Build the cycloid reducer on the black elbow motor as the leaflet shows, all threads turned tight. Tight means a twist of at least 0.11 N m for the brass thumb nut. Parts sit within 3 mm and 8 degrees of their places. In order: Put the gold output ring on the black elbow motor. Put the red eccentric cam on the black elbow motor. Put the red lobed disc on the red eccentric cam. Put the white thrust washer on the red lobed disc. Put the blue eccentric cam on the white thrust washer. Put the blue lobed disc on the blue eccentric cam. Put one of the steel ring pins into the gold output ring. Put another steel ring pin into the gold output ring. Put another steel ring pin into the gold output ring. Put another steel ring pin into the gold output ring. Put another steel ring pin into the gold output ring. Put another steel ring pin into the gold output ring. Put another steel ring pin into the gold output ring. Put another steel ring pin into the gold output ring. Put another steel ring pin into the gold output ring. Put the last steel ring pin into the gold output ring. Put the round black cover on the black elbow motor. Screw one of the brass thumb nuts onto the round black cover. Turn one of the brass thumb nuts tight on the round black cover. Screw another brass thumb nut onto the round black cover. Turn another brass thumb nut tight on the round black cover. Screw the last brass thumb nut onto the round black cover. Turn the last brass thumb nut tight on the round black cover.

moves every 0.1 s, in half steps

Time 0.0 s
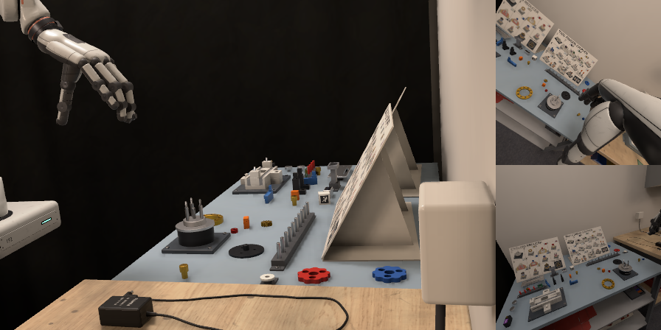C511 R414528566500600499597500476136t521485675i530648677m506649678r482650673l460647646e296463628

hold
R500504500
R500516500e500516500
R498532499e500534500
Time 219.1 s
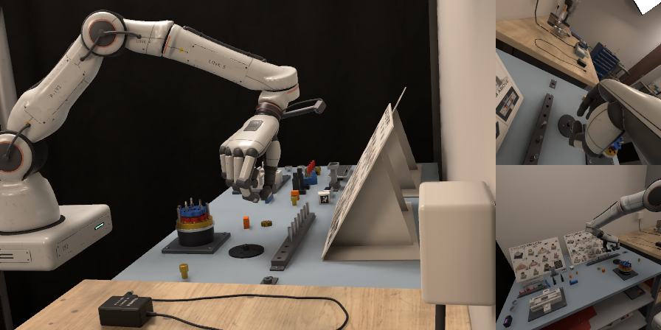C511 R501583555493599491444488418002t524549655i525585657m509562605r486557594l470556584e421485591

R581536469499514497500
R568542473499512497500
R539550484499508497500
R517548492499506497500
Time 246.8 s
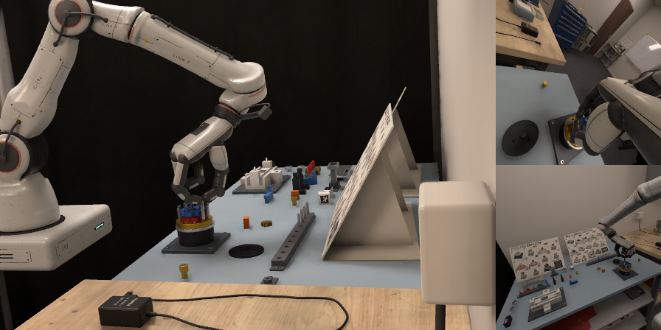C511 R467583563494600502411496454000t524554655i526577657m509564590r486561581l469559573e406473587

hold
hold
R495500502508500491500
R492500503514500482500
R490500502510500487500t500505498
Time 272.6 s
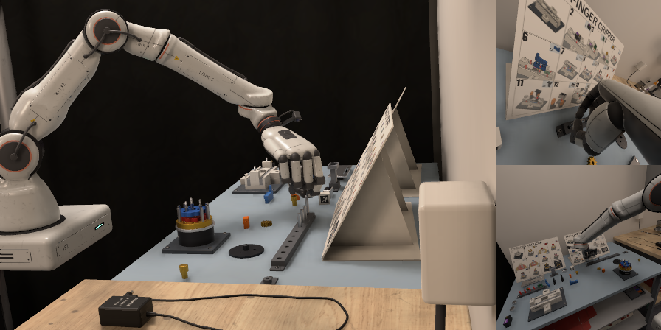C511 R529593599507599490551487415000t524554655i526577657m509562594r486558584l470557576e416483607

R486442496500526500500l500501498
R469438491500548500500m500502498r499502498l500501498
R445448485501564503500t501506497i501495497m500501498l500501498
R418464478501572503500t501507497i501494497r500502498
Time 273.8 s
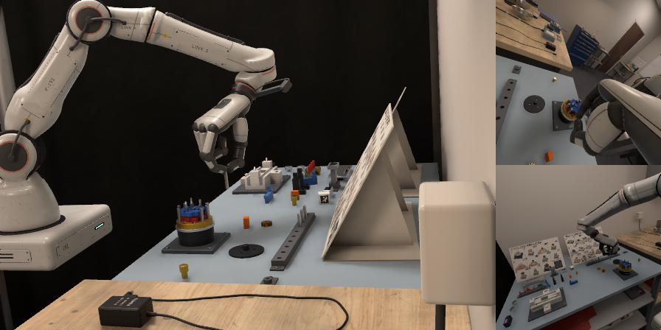C511 R478571585493599492421490440000t524554655i526577657m510563589r486561580l469559572e409476598

R404498470502580505500
R424528474502584505500
R451550481502566505500
R476560490500536504500
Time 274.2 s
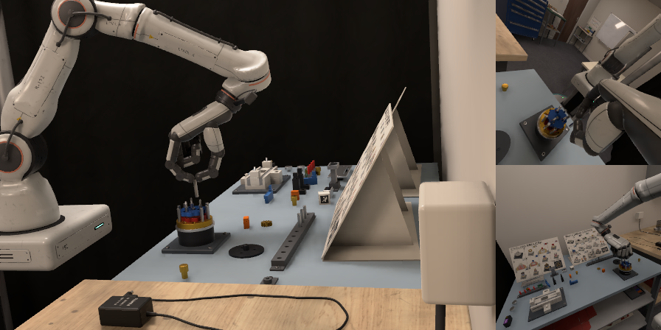C511 R462576581490599499401490491000t524554655i527577657m510563589r486561580l469559572e407473590

R490550498501514503500
R496522500
hold
Rt501508496i501493496m500501499l500501500
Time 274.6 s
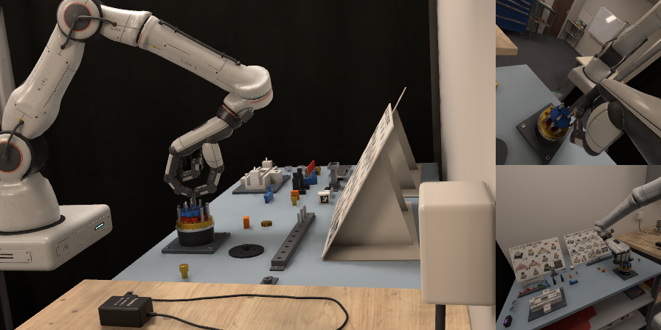C511 R461582581489599500401489497000t524554655i527577657m510563589r486561580l469559572e409475589

R499498497500500500500t501505498i501495498
Rt501504498i501496498
Rm500500501l501499500
R496500498498500499500i500496498m500499501l501499501
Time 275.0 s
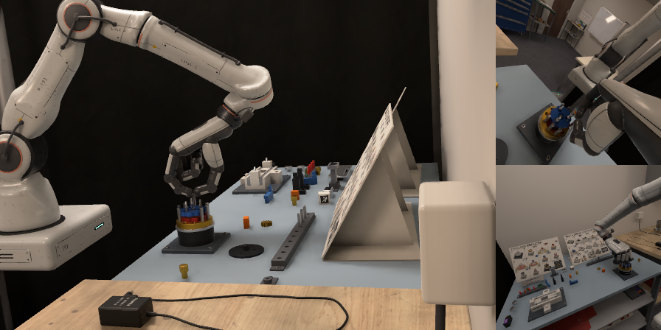C511 R461582581488599500401488497000t524554655i527577657m509564589r486561580l469560572e409475589

R495504496494500498500r500500501
R496506494494500498500
R498504495
R498502495
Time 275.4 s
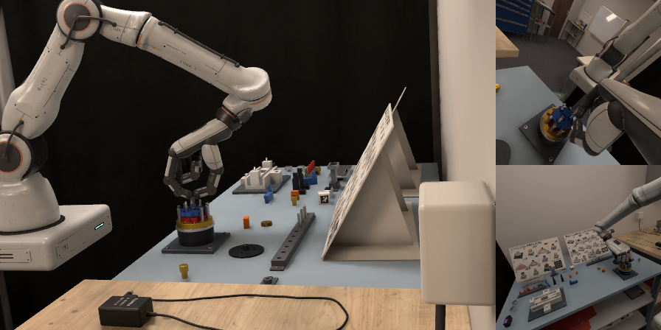C511 R461584580489599497401489497000t524554655i526577657m510564590r486561581l469559573e409475589

R497502497
R498504499
R498504499
R498504499t500505498r500500499
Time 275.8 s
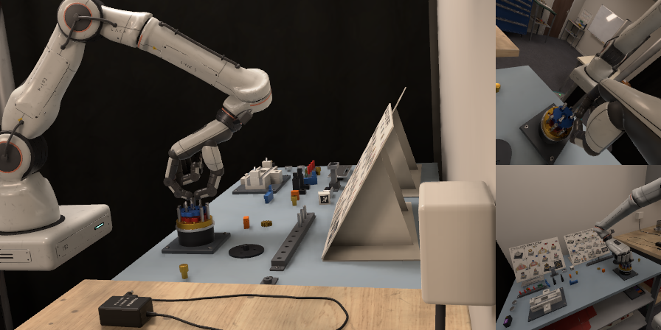C511 R461584579489599497401489497000t525554654i526577657m510564590r486561581l469559573e410476589

Rt500506497i501494497l500500499
Rt500507497
Rt501508496i501493496
R496502498t501509496i501492495
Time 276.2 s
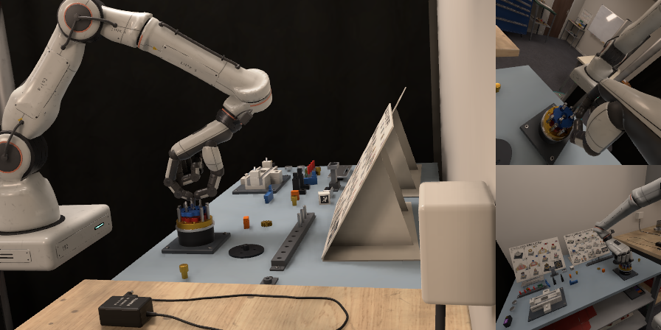C511 R461584579489599497401489497000t524554654i526577657m510564590r486561580l468559572e410476589

Ri502491495
R496504498m500501499
Rr499501499
hold
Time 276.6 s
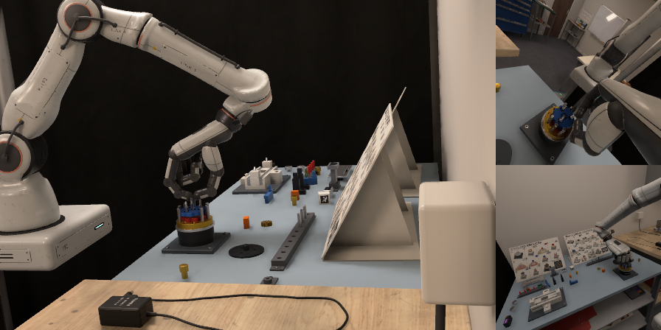C511 R461584579490599497401489497000t524554654i527577657m509564589r486561580l468559572e410476589

hold
R498500499
R498494499
hold
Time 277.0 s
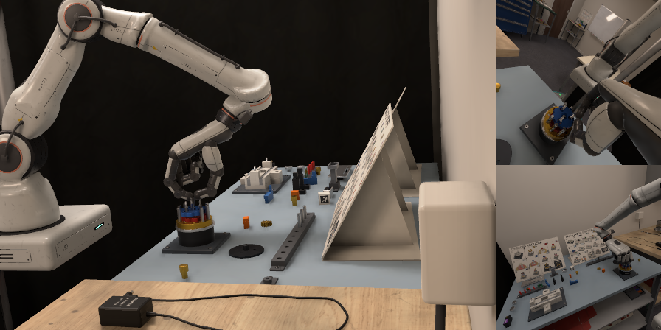C511 R461584579489599497401489497000t524554654i527577657m509564589r485561579l468559572e410476589

R496494498t501506497i501494496l501501500
Rt500504499i500496498
Rm500499501l501500500
R497498501r500499501l501499501
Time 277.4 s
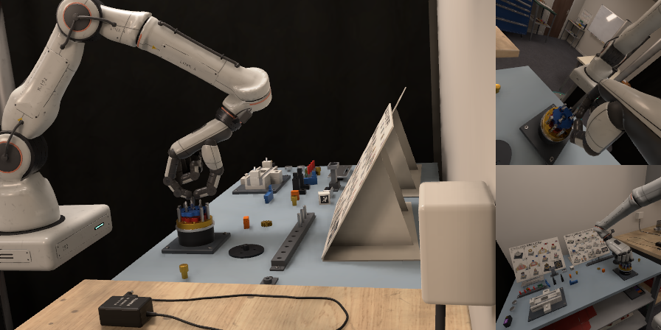C511 R461584579489599497401489497000t524554655i526577657m510564589r485562579l469560572e409475589

R498496506t501504498
R498492510
hold
R497496501
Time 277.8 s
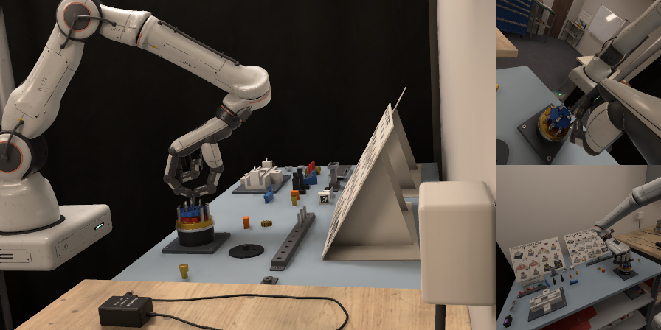C511 R461583581489599497401489497000t524554655i526577657m510563590r485561580l469559573e409475590

hold
hold
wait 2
R498500495499498491500
R497502492499498487500
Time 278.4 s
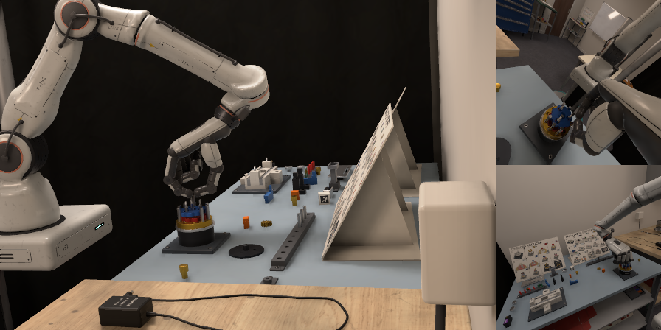C511 R461583580493600496400493497000t524554655i526577657m510563590r485561580l469559573e408474590

R496502494500500489500
R498502495t500505497i501494497
R497502497i501495498r500501499
R498502499t501504498i501496498
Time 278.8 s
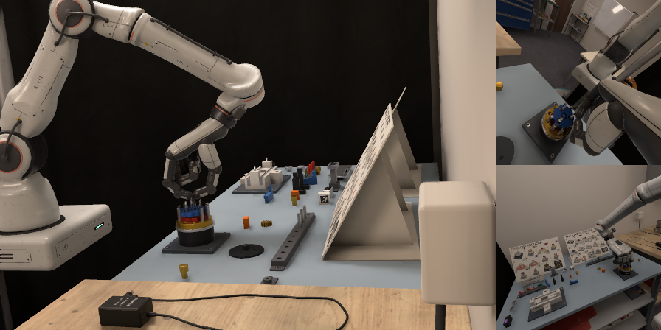C511 R461584579496600496400496497000t524554655i526577657m510563590r486561580l469559573e405473589

R498504499t501504498
R498504499
Rt501505498i501495497
R498504499t501506498i501494497
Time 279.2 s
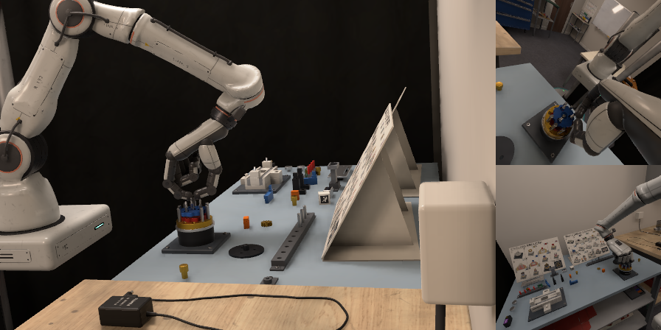C511 R461584579497600496400496497000t524554654i527577657m510563590r486561580l469559573e406473589

Rt501507497i501493497l500501500
Rt501508496i501493496
R496502498t501509496i501492496
R496498498m500501499l501500500
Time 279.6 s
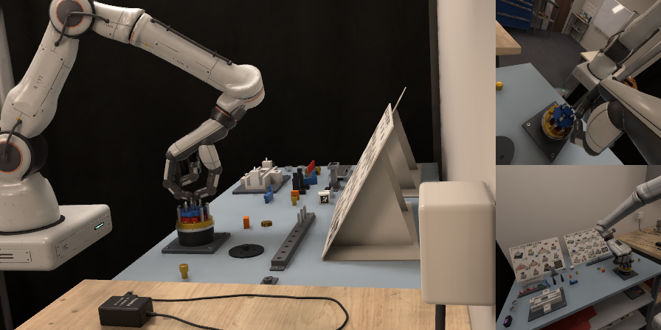C511 R461584579497600496400496497000t524554655i526577656m510563590r486561580l468560573e406473589

R497494497
R499494497t501508496i501493496
Rt501505498i501495498r500500499l500500499
Rt501504498i501496498
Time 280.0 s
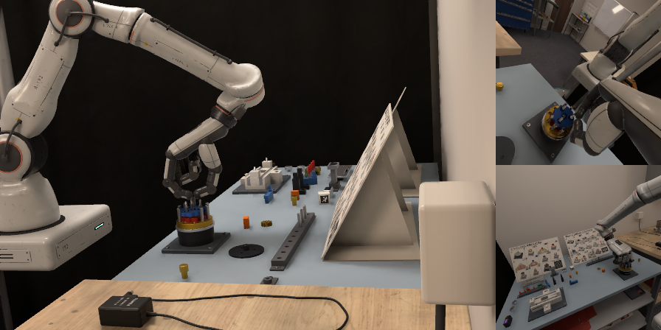C511 R461584579496600496400496497000t524554655i526577657m510564589r486561579l468559572e405473589

Rm500499501l501500500
Rr500500501
R494498499l501500501
hold
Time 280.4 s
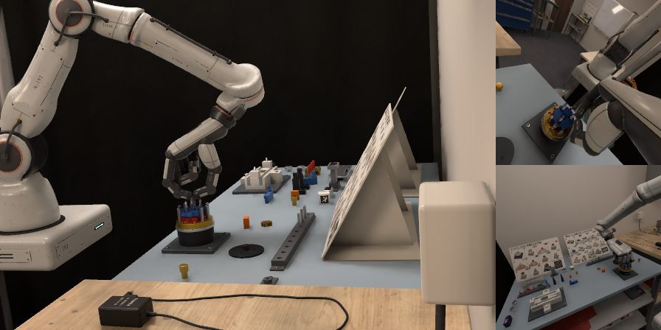C511 R461584579496600496400496497000t524554655i526577657m510563590r486561580l469559572e405473589

R496500500
R496502498
R496504498
R498504499
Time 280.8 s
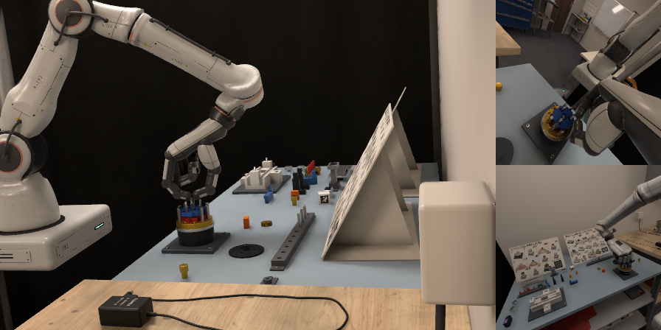C511 R460584579497600496400496497000t524554655i527577657m510563590r486561580l469559573e405473589

R498504499t501505498
Rt501506497i501495497r500500499
Rt501507497i501494497
Rt501508496i501493496
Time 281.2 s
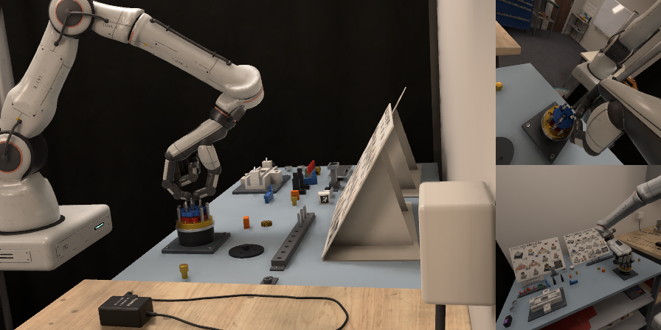C511 R461584579497600496400496497000t524554654i527577656m510563590r486561580l469559573e405473589

Rt501509496i501492496
R498504499m500501499
hold
hold
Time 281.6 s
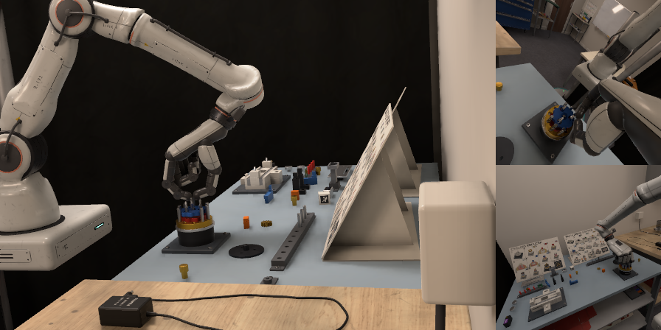C511 R461584579497600496400496497000t524554654i526577656m510564589r486561580l469559573e405473589

R496500498
R496494498
R496494498
Rt501507497i501494497l500500499
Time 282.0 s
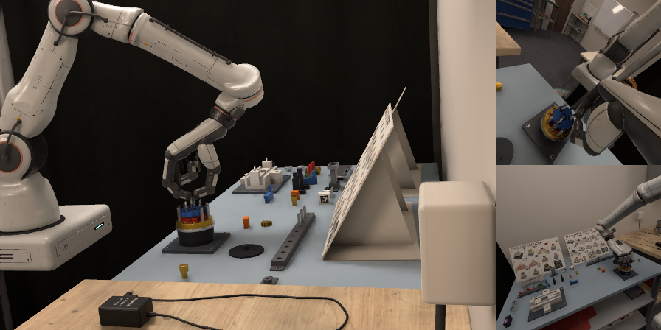C511 R460584579496600496400496497000t524554655i526577657m510564589r486561580l469559573e405473589

Rt501504498i501496498
R498498499m500499501l501500500
hold
R503498499r499500501l501500501
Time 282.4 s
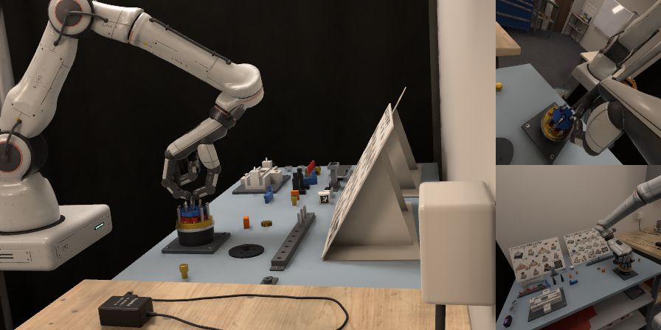C511 R460584579496600496400496497000t524554655i526577657m510563589r486561580l469559572e405472589

R506498501
R504500500
R500502500
R496504498
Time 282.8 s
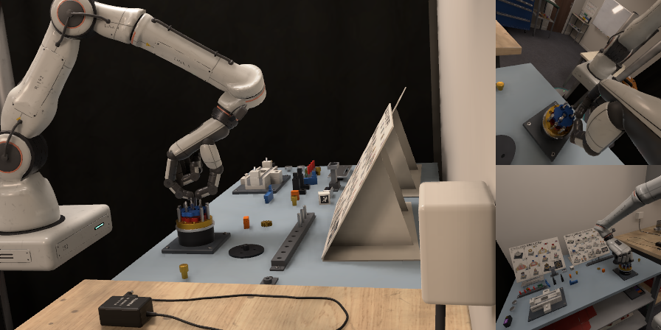C511 R462584579496600496400496497000t524554655i526577657m510563589r485561580l469559573e406473589

R496504498
R498504499t501505498
R498504499t501506498i501495498r500500499
Rt501507497i501494497
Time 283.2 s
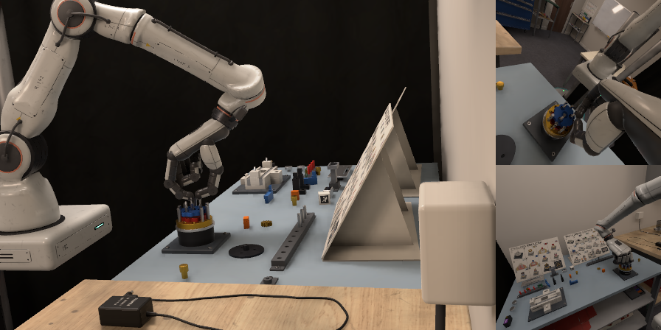C511 R462584579496600496400496497000t524554654i527577657m510563590r485561580l469559573e406473589

Ri501493497
Rt501509496i501492496
R496498498
R496494498m500501499
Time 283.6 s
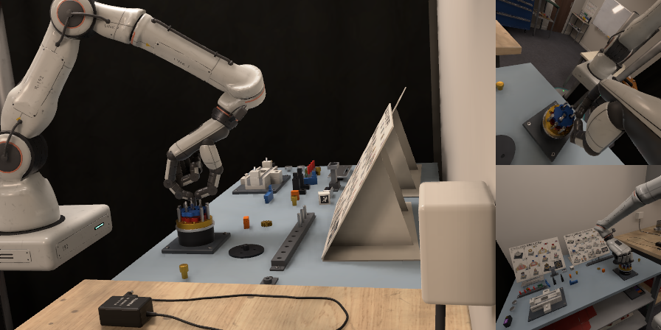C511 R462584579496600496400496497000t524554655i526577657m510563590r485561580l469559573e406473589

R498494499t501508496l500500499
Rt501505497i501495497
Rt501504498i501496498l501500500
Rm500499501
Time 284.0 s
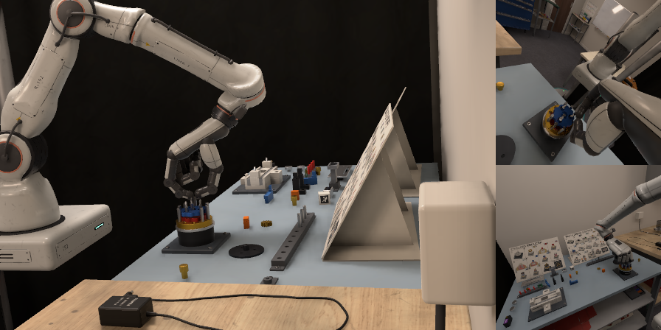C511 R462584579496600496400496497000t524554655i526577657m510564589r485561580l468559572e406473589

hold
R496498500
R492498503
hold
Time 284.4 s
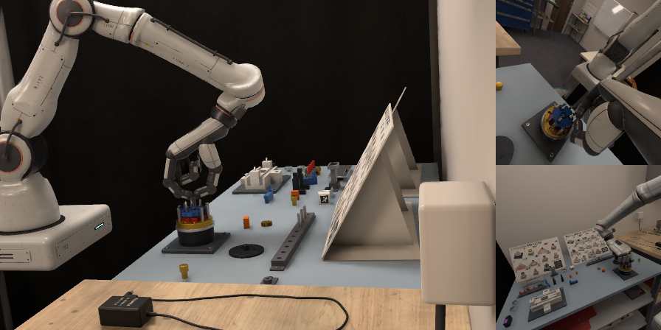C511 R461584580496600496400496497000t524554655i526577657m510563589r485561580l469559572e405473589

R497502501
R498504499
R498504499
hold
Rt501505497i501495497
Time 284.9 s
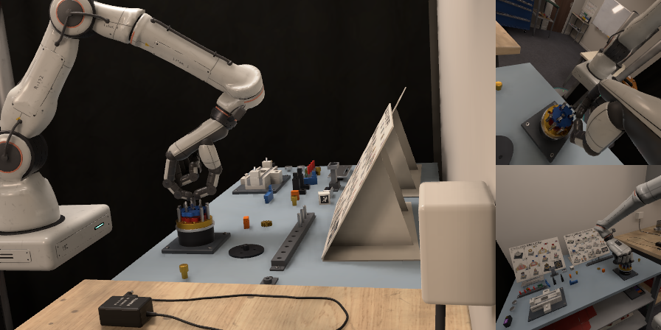C511 R461584580496600496400496497000t524554654i526577657m510563590r485561580l469559572e406473589

Rt501506497i501494497
Rt501507497i501493497
Rt501509496i501492496
R497498497
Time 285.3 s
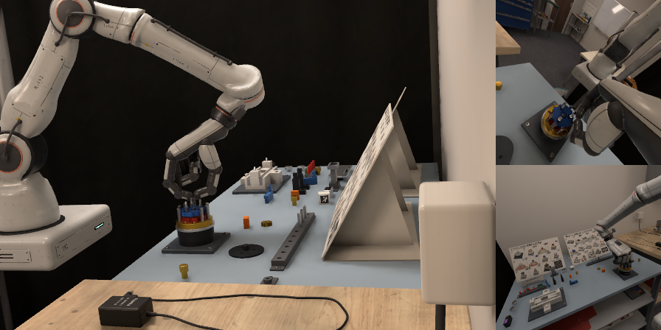C511 R461584580496600496400496497000t524554654i526577657m510563590r485561580l469559572e406473589

R497494497m500501499
R498494499t501508496i501493496
Rt501505498i501495498r500501499
Rt501504498i501496498
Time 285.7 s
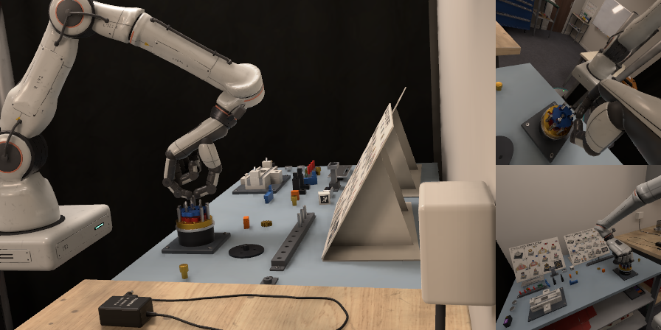C511 R461584580496600496400496497000t524554654i526577657m510564589r485561580l469559572e405473589

Rm500499501r499500500
Rr500499500
R498498495
R497498492
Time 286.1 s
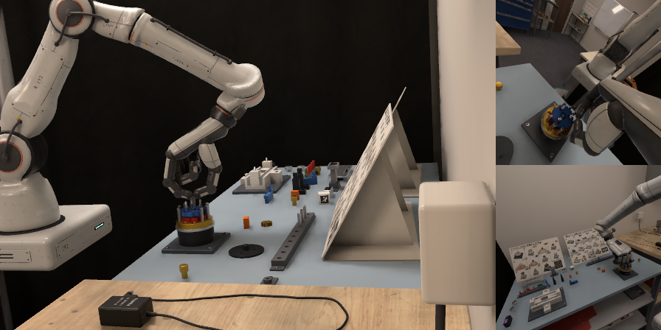C511 R461584580496600496400496497000t524554654i526577657m510563589r486561580l469559572e405473589

R499500493
R499502497
R498504499
R496504498
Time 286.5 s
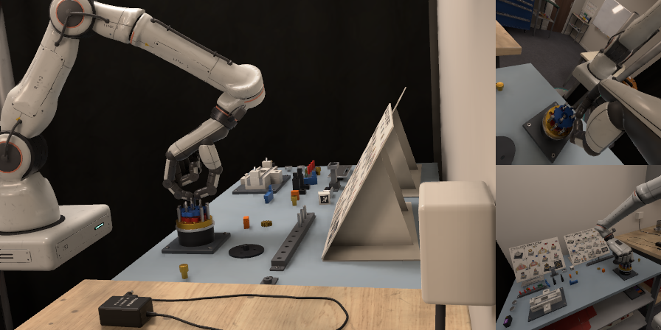C511 R461584579496600496400496497000t524554654i526577657m510563589r486561580l469559572e406473589

R496502498
hold
hold
R498502499
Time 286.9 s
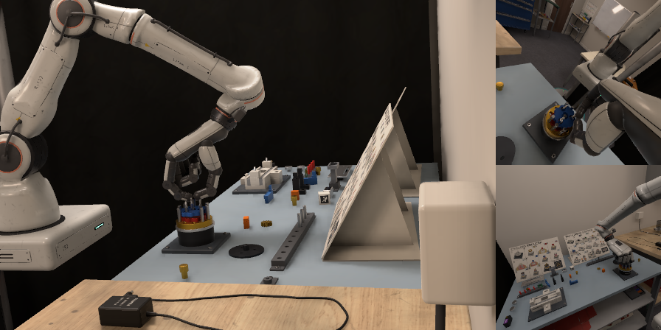C511 R461585579496600496400496497000t524554654i526577657m510563589r486561580l469559572e406473589

R497504501
R497504501
R498504499
hold
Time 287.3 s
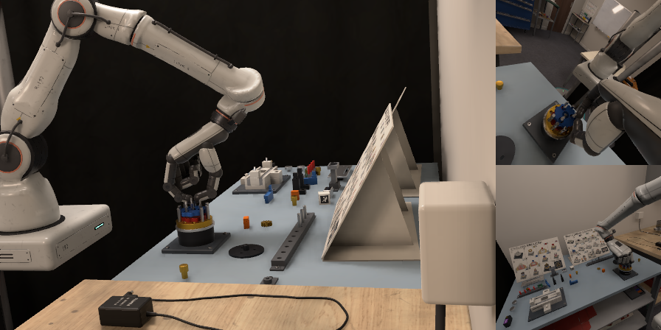C511 R461586579496600496400496497000t524554654i526577657m510563589r486561580l469559572e406473589

hold
hold
Rt500502499i500498499
Rt500499500i500499500l500500501
Ri500501500l500500501
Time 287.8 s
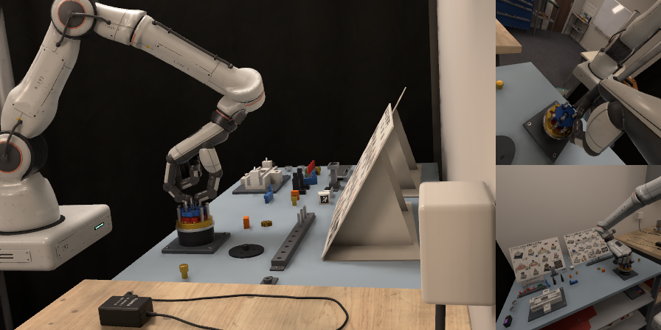C511 R461586579496600496400496497000t524554655i526577657m510563589r486561580l468559573e406473589

Rt500498500i500502500l501500500
Rt500497500i500504500l501500500
Rt500497500i500504500
Rt500497500i499506500m500499506r500499502l501498503
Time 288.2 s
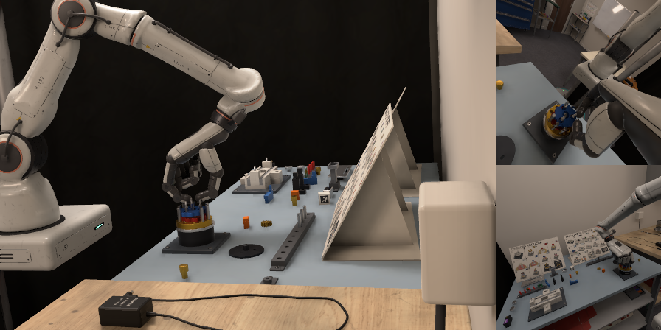C511 R461586579496600496400496497000t524551655i526580657m510563590r486561580l469559573e406473589

Rm499499508r500497509l500498504
Ri499505500m499500508l501497508
Rm500500505r500499505
R496496500i499504501m500500503r500500503l501500504
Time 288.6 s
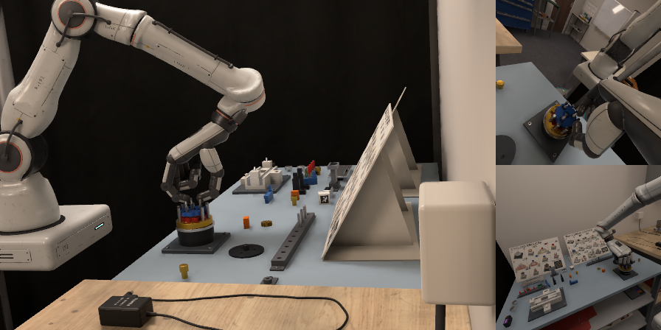C511 R461586579496600496400496497002t524549655i526584656m509562599r486558588l469556581e407473589

R496494500m500500503r500500503l501500502
R496490500m500500503l501500503
R498488499i500499500m500500503r500500503
R498486499i500498500m500500503r500500503l500500502
